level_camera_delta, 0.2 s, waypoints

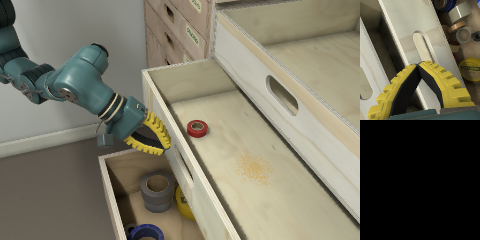R -24 544 572, 75 66 -8, -66 75 -8, 0. Base. Camera 1066, 1 63 77, 100 -1 0

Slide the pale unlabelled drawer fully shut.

R500516486508499484500 B500500500
